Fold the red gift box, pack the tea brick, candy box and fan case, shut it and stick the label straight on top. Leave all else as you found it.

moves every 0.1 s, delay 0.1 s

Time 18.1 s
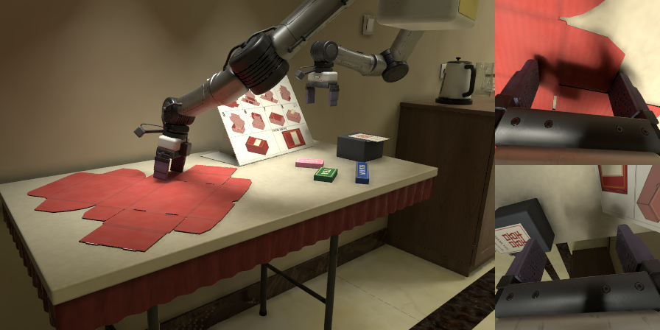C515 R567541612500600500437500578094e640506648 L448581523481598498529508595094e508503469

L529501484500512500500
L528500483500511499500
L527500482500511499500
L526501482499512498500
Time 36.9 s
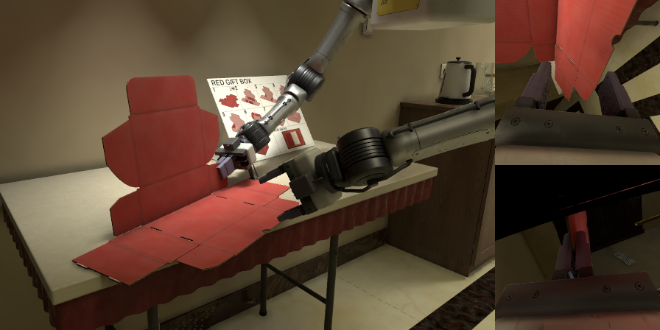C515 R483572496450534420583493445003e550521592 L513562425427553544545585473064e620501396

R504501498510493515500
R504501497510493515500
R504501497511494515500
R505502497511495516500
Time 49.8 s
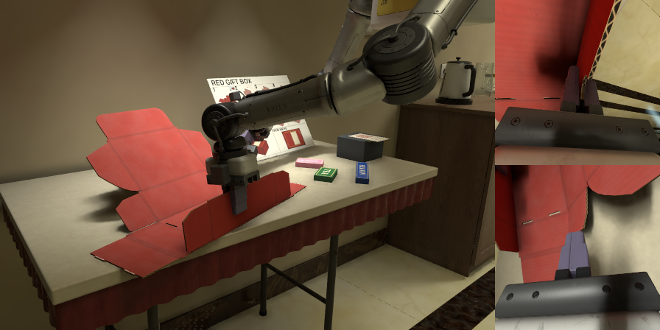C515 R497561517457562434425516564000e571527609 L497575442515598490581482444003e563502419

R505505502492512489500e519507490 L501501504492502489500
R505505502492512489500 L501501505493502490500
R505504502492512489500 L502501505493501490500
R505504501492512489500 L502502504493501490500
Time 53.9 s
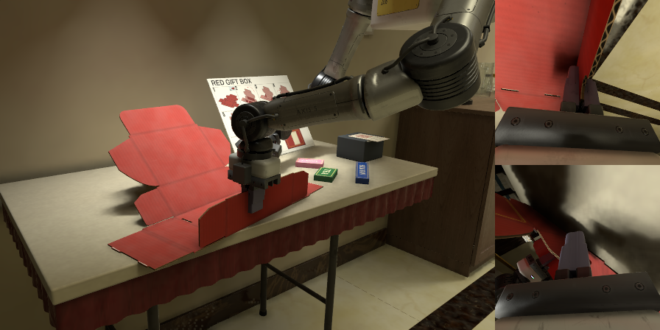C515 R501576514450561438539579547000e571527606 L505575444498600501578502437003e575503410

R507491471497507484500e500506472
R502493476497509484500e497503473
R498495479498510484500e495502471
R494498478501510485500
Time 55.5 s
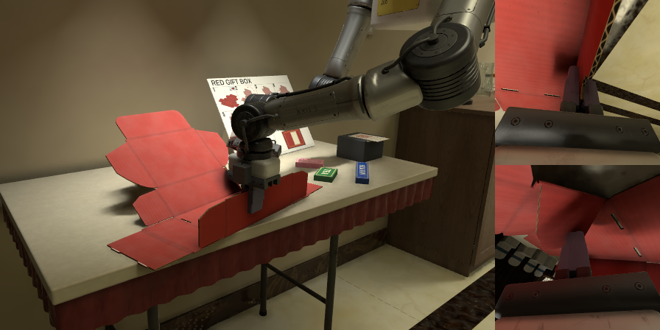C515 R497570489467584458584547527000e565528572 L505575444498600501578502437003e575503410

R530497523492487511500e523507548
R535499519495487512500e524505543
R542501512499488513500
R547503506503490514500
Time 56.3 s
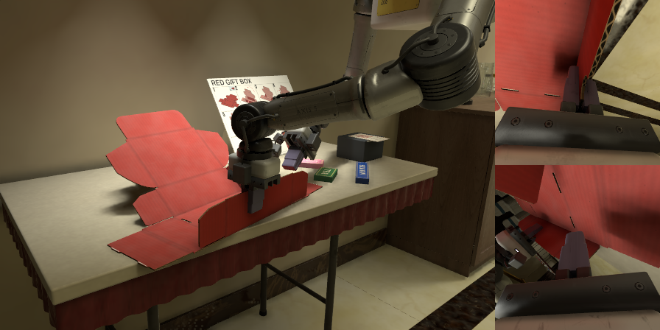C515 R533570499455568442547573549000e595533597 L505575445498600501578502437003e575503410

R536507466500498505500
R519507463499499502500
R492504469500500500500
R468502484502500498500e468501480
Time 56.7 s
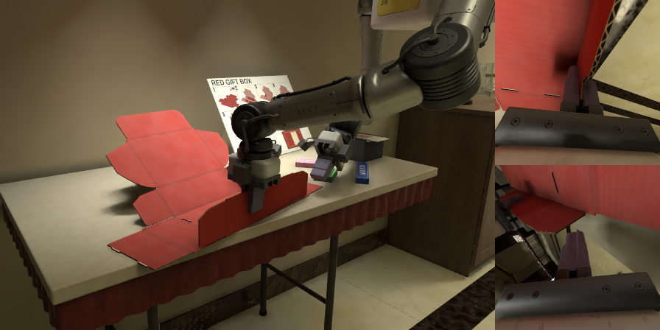C515 R546572487452565441541576551000e603534588 L505575445498600501578502437003e575503410

R455500500504500496500e454499493
R452499505507500494500e451496494
R452497494509500492500e450493480
R458496480510500492500e454490466
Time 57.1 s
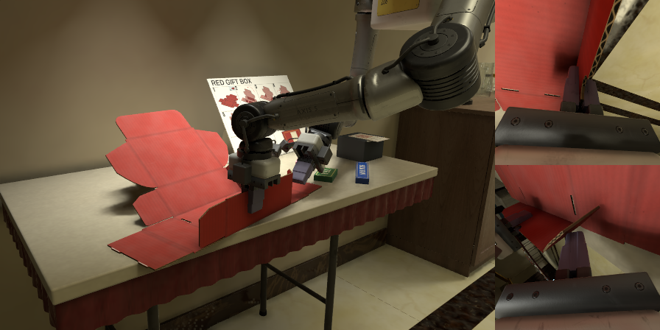C515 R529572484455571445544571555000e587534582 L505575445498600501578502438003e575503410

R469496471510500492500
R481497469509500493500e469485459
R491498470506500494500e476486465
R498499479504500497500e486490476
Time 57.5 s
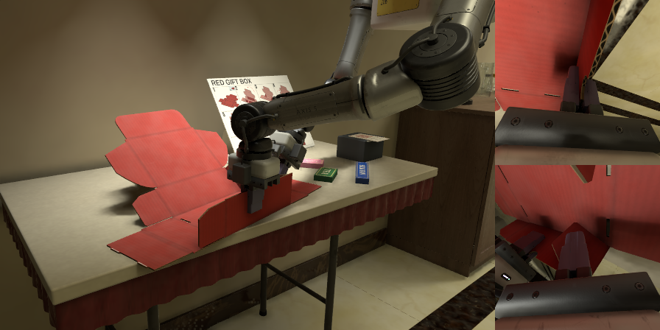C515 R515571473464582456552557564000e571529566 L504575445498600501578502438003e575503410

R501500490
hold
hold
R499483504504500495536
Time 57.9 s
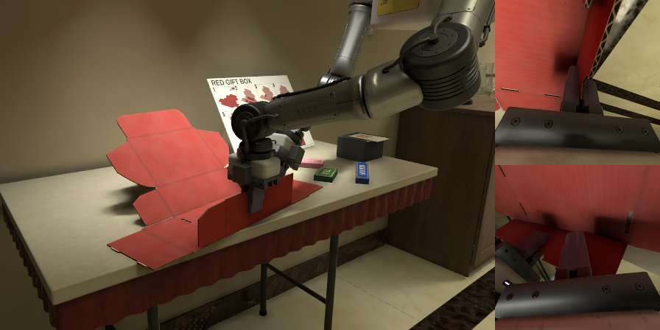C515 R514571468466585459553553566000e567526559 L504575444498600501578502437003e575503410

R495468509508500491500
R489467517509499487500
R487479525507498484500
R484488530505497483500
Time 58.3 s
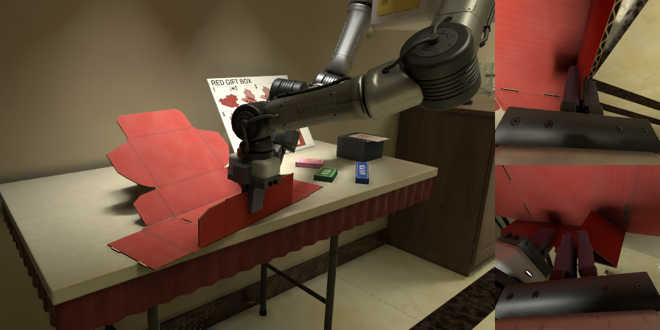C515 R513561471476591467558541570011e562524558 L505575445498600501578502437003e575503410

R483493531503497482500
R483495532503497482500
R483496532503497482500e477490510
R484497531503498482500e477488508
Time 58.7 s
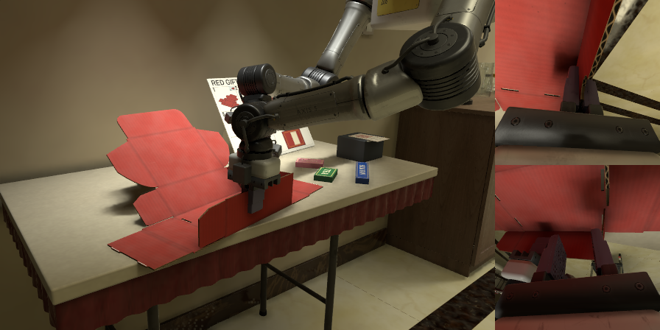C515 R505557484502596472563521575036e554521562 L505575445498600501578502437003e575503410

R485500530503498483500
R493514520502498487500
R501530508501499491500
R508540497
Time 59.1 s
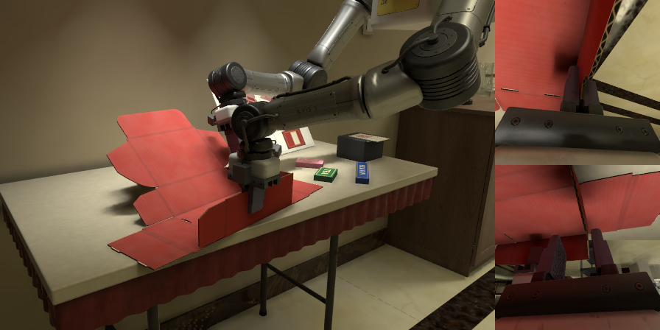C515 R500560495527593476563502578036e546516563 L505575445498600501578502437003e575503410

R510539493501500500500
R511527492503500503500
R511513492504500505500
R511505491506500508500
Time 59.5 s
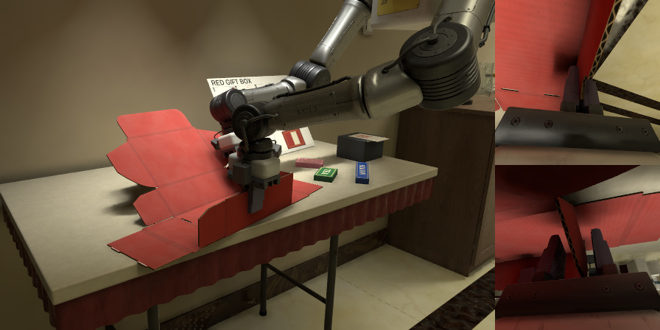C515 R504574492527594478563500578036e549517559 L505575445498600501578502437003e575503410

R511504491508500510500
R512505491508500510500
R512506491507500508500
R512508492505500506500
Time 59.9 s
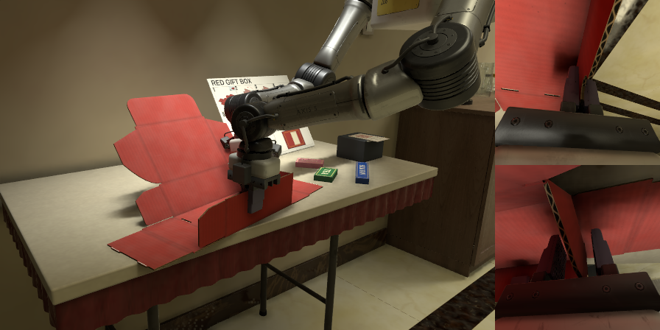C515 R508575489515598487563500578036e552518558 L505575445498600501578502437003e575503410

R511509492504500505500
R510510493504500505500
R510510493503500504500
R506507496
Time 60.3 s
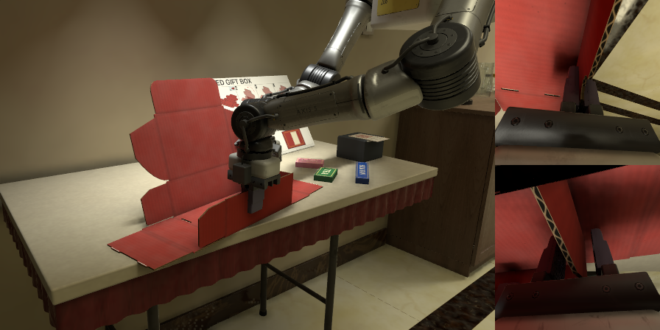C515 R512579485507600494563500578036e555519554 L505575445498600501578502437003e575503410

hold
R500501502
hold
R500501501500500499464
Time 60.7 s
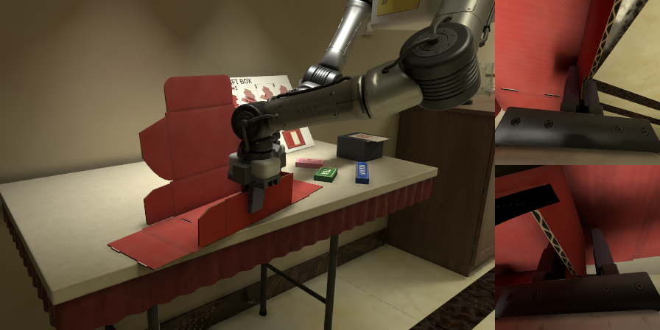C515 R514580484505600495563501578036e556519553 L505575445498600501578502437003e575503410

R500501501
hold
hold
hold
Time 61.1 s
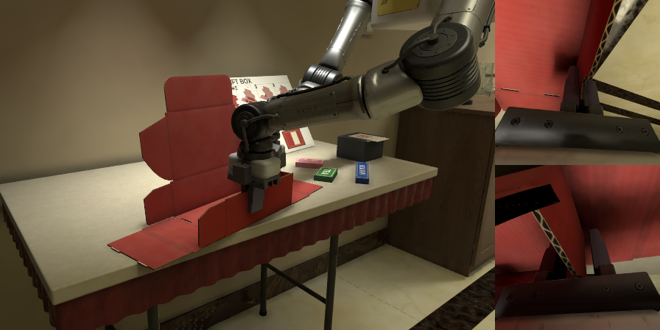C515 R514580484505600496563500578028e556519553 L505575445498600501578502437003e575503410

hold
hold
hold
hold
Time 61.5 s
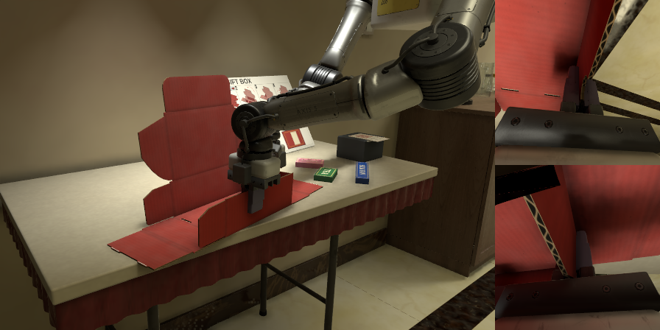C515 R514580484505600496563500578003e556519553 L505575445498600501578502437003e575503410

hold
R495500509500494500500 L505501507500494499500
R491499516500488500500 L510500513500488499500
R489499520500485500500 L512500517500485499500
R489499517500486500500 L511500516500486500500
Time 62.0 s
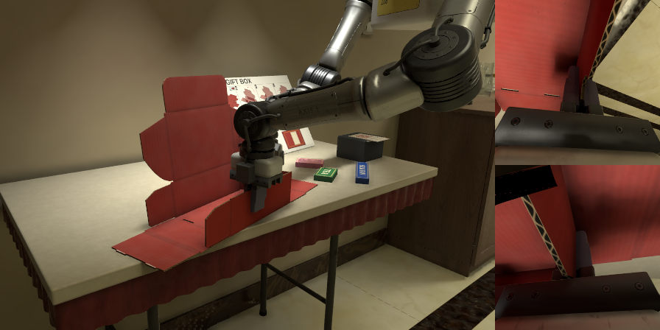C515 R512580489506600497553500585003e554519558 L507575448498600501585502447003e577504411

R488499515500486500500 L510500515500486500500
R487499515500485500500 L509500516500486500500
R487499515500485500500e486495513 L509500518500486500500
R487499514500486500500 L509500518500486500500
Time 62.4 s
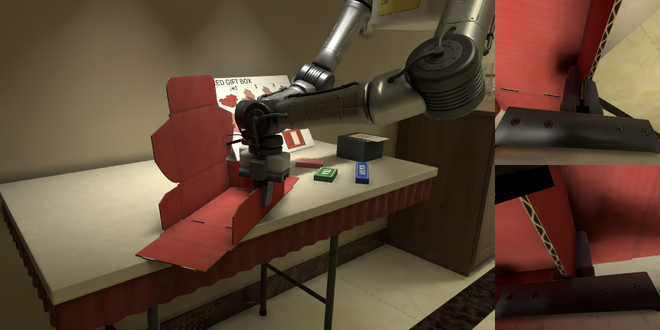C515 R507580495506600498533500594003e549518563 L511575455498600500594502467003e579508413

R487499512500486500500 L508500517500486500500
R487499511500486500500 L508500517500486499500
R486499511500486500500 L507500518501486500500
R486499510500485500500 L507500519500486500500
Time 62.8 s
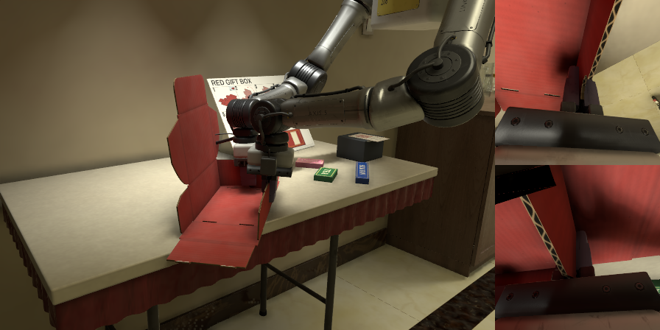C515 R502580500507600499515500599003e546517566 L514575461498600500599502485003e580511416

R487499510499485500500 L507500519500486500500
R487499509500486500500 L506500519500486500500
R487500508500486500500 L505501519500486500500
R486500507500486500500 L504500519500486500500
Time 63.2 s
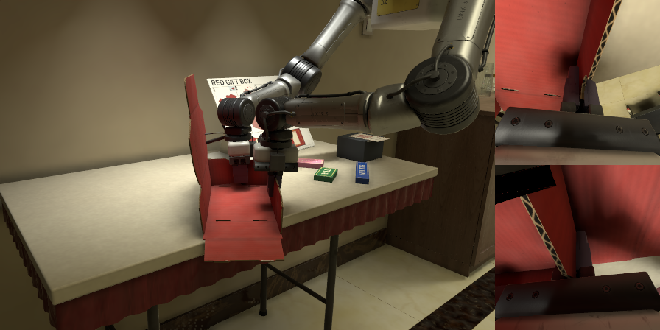C515 R496580505507600501490500599003e541513568 L517575470498600500599502510003e582516422

R487500506500486500500 L504500520500486500500
R487500506500486500500 L504500520500486500500
R487501504500486500500 L503501520500486500500
R488502504500487500500 L502502518501487500500
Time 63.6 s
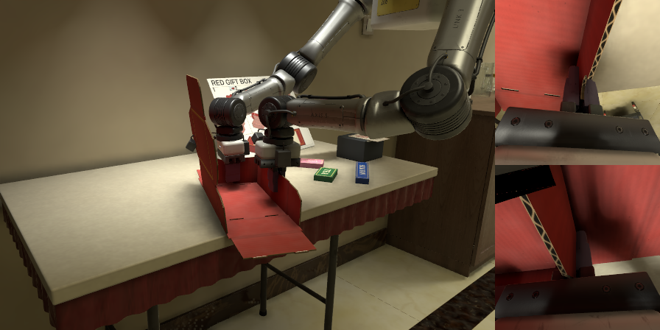C515 R491580508506600502471500596003e538511567 L519575477498600499596502529003e583519427

R493502502500492500500 L502502512501492500500
hold
R501502500500500500500
hold
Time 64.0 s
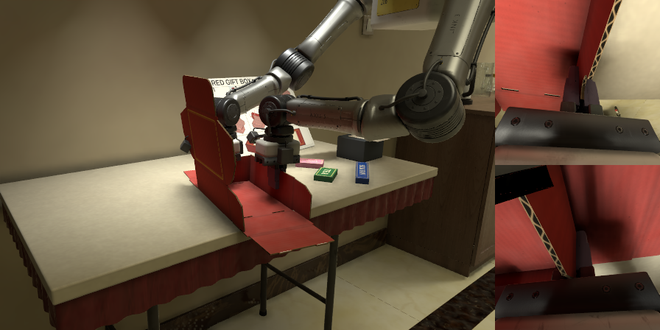C515 R488580509506600503458500591003e536509566 L519576482498600499591502542003e583521432

L501502501501501500519
hold
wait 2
L500500499500500500500
hold
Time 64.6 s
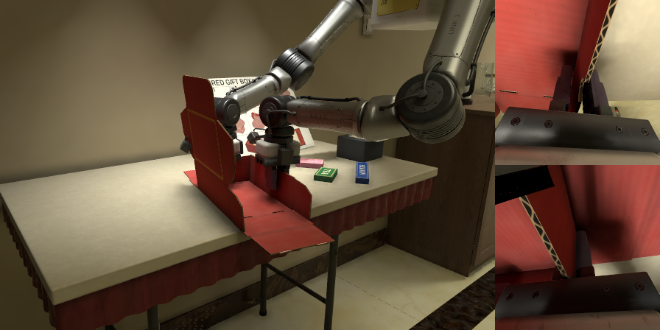C515 R488580509506600503458500591003e536509566 L519576483498600499591502541022e583521432

L500497500
L501485500
L500471499
L500464499
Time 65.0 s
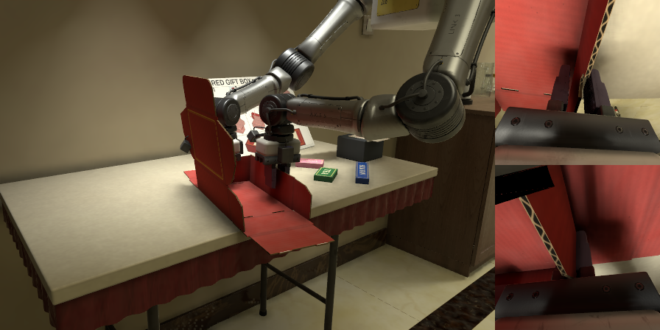C515 R488580509506600503458500591003e536509566 L519573483498600499591502542022e583521431

L500466500
L501479501
hold
L500500500
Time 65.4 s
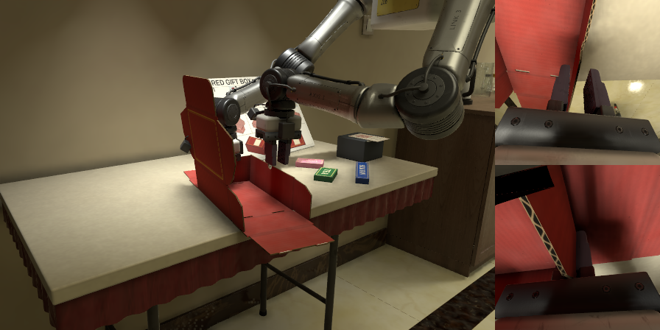C515 R488580509506600503458500591003e536509566 L519560483498600499591502541022e581519428

hold
hold
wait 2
L500500501
hold
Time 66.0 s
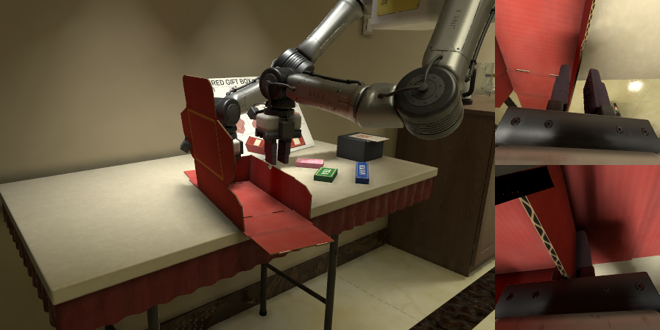C515 R488580509506600503458500591003e536509566 L519560483498600499591502541022e581519429

hold
hold
L505499494504494498478
L510498489508487497500
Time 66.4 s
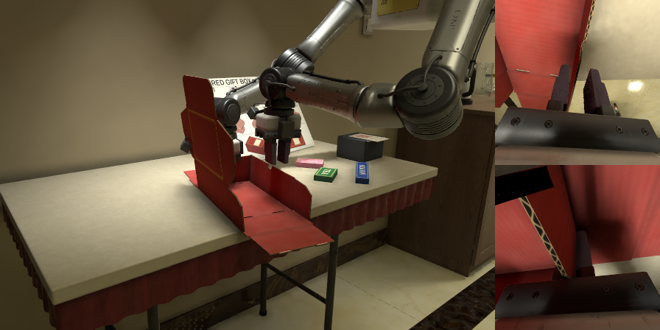C515 R488580509506600503458500591003e536509566 L519560483499600500591501542022e581519429

R501502500 L514498485510484496500
L513497487510484496500
L512497487510484496500
L511497487510485496500
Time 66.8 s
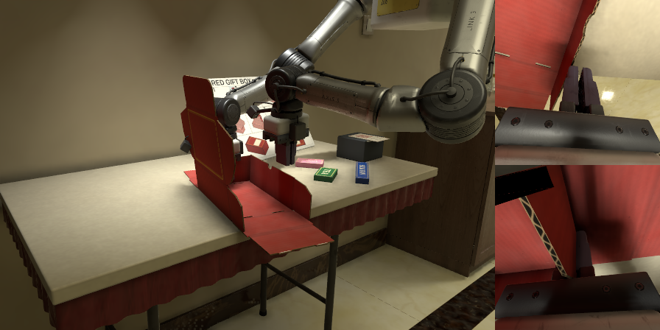C515 R488580509506600503458500591003e536509566 L525559476503599516576487563000e591520423

L512498486510485496500
L512498487510484496500
L512497487510484496500
L511497487510484497500
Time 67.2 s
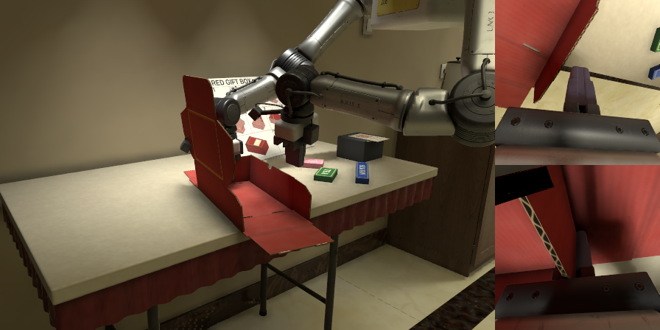C515 R488580509506600503458500591003e536509566 L529558471503595530561475575000e599520420

L511497486509485496500
L512497486509485496500
L511497487510484496500
L511499487510484496500
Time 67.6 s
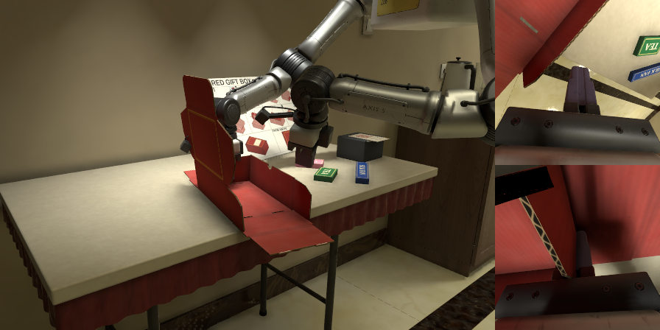C515 R488580509506600503458500591003e536509566 L534556465499589545539459583000e612519416

L510502487510485496500
L509505488510485497500
L509510488510484497500
L509514488510484496500
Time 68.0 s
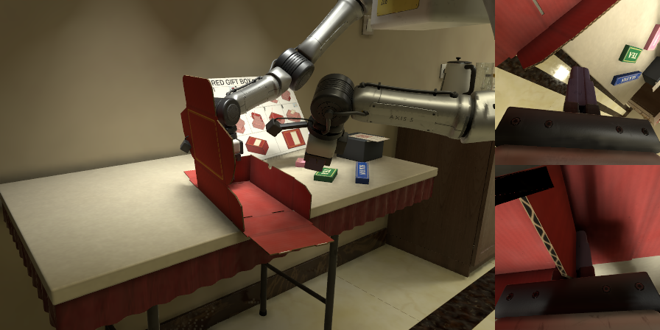C515 R488580509506600503458500591003e536509566 L538557460492583555520447582000e620519416

L508516488510484496500
L508516489510485496500
L508516489510485496500
L507516488509484496500e518504513
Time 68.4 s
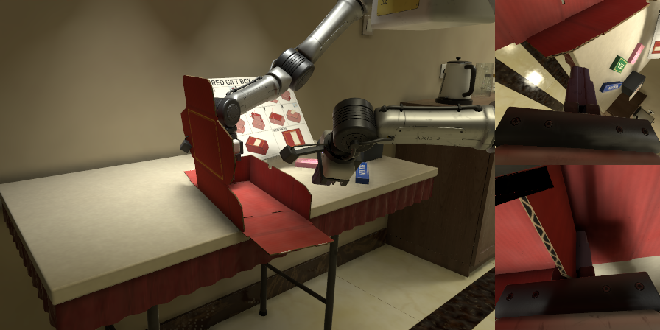C515 R488580509506600503458500591003e536509566 L542565454482574565495433574000e631520419

L507517488509484496500
L505517491509485497500
L493514499507487497500
L479510506505490497500
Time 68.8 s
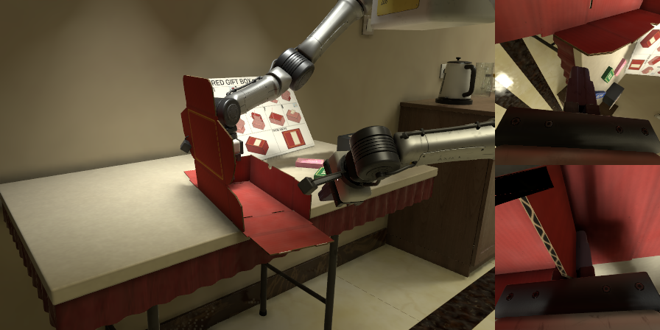C515 R488580509506600503458500591003e536509566 L543572451471566569476425562000e635522425

L462504506500495497500
L452500503494499497500
L450498513490500496500
L456497525488500495500
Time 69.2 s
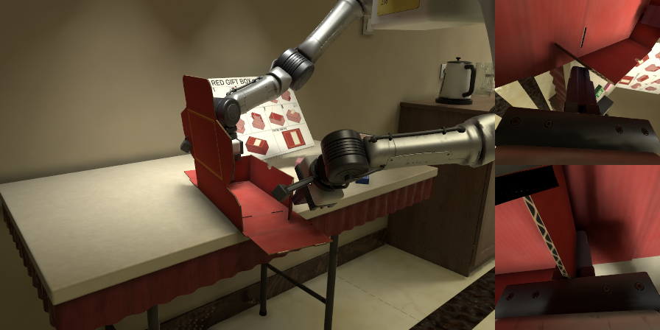C515 R488580509506600503459500591003e536509566 L524572454471572564470430565000e618526427

L470497534487500495500
L481497537487500495500
L492497536491500496500
L500499529494500497500
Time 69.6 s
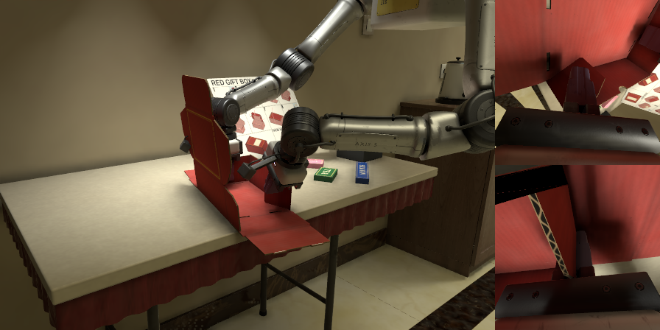C515 R487580509506600503458500591003e536509566 L515571468477583550466445576000e606528434

L504500516
L502500505
hold
hold
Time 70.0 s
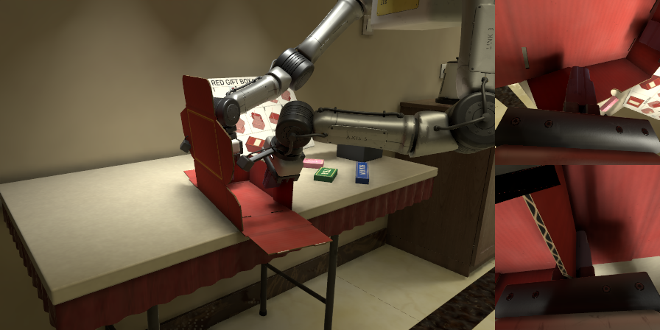C515 R487580509506600503458500591003e536509566 L515571473478585548465447577000e606528436

hold
hold
L502501499
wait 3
L496498482503500501500
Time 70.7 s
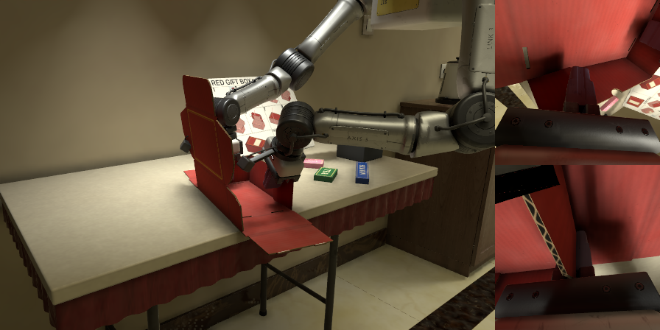C515 R488580509506600503458500591003e536509566 L516571472478585548465447577000e606528436

L493497464507500503500e500495486
L497497452510500505500
L503499452511500505500
L501501450511500505500
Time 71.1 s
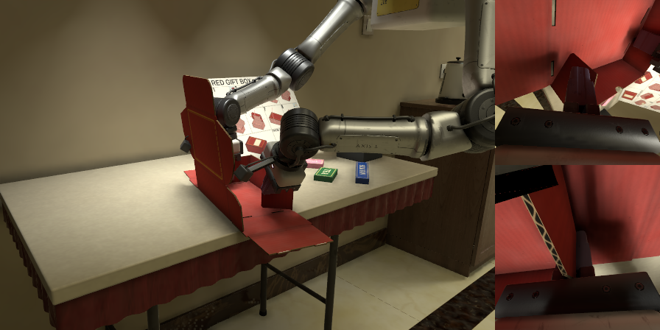C515 R488580509506600503458500591003e536509566 L514570458474578557468437571000e607527431

L495501450511500505500
L489502451510500504500
L483503453509500504500
L473505461507500503500
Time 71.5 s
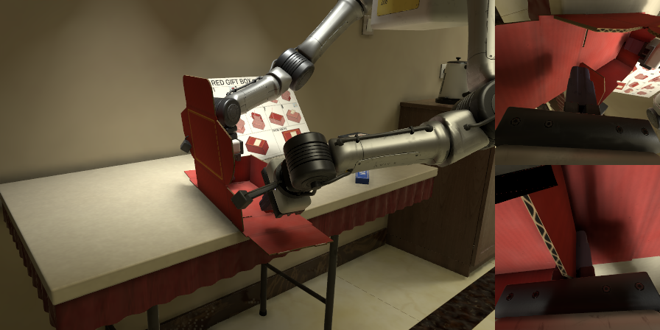C515 R488580509506600503458500591003e536509566 L512571437469566569472425560000e605523423

L464507473505499503500
L461507495503500502500
L468506514501500500500
L492501526498499499500
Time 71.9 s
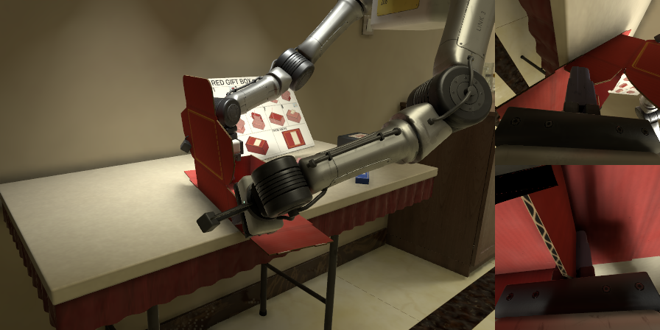C515 R488580509506600503459500591003e536509567 L496573429466559573475419554000e582517424

L517496533496497498500
L526496537494493496500
L521498536493488496500
L512500532493484496500
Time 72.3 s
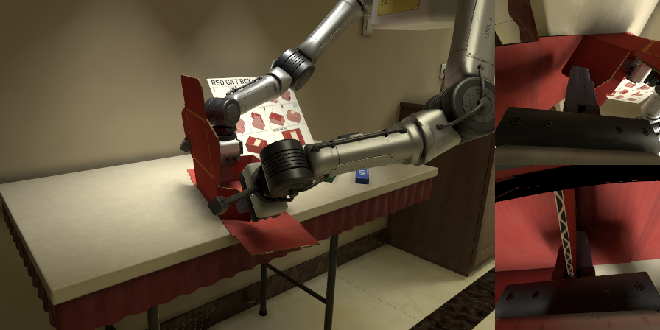C515 R487580509505600502459500591003e536509567 L502572442463566565466425557000e598524427

L507501527494483496500
L501500523495484495500
L496500521495484495500
L493500519494484495500
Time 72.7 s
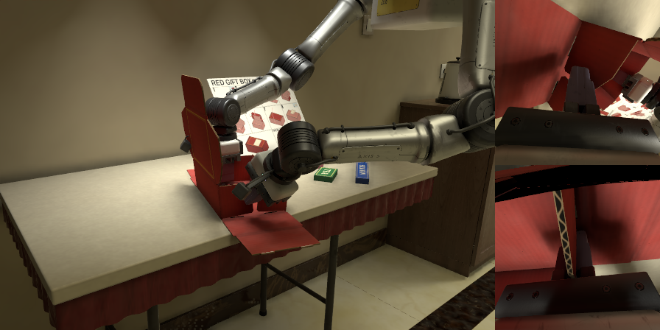C515 R488580509505600503459500591003e536509567 L504572452455573551450432554000e605527432

L491500517495483495500
L489500514496483495500
L488500513496483495500
L486499512496486494500
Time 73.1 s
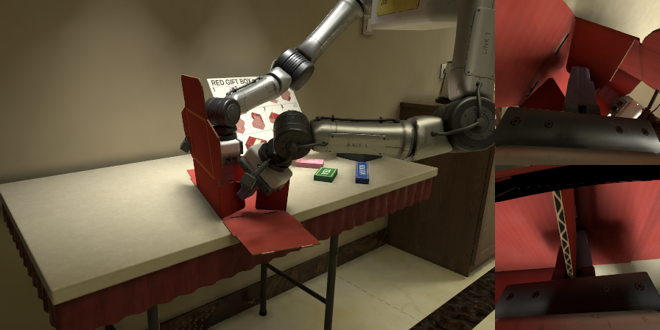C515 R488580509505600503459500591003e536509567 L499572459450581531431441542000e604531445

L485499512496489494500
L488500507497493496500
hold
L500500500
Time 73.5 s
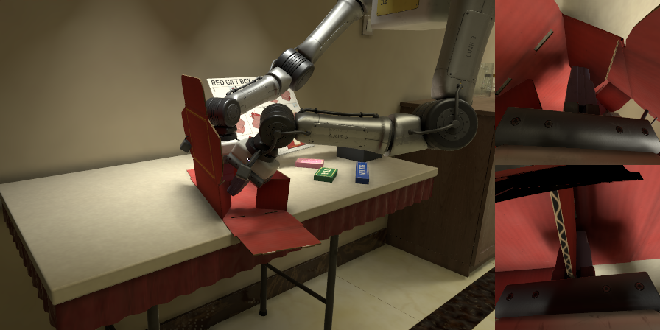C515 R488580509505600503459500591003e536509567 L494572463452585522423447536000e598531451

hold
hold
L502500496502508502500
L504500492503515504500
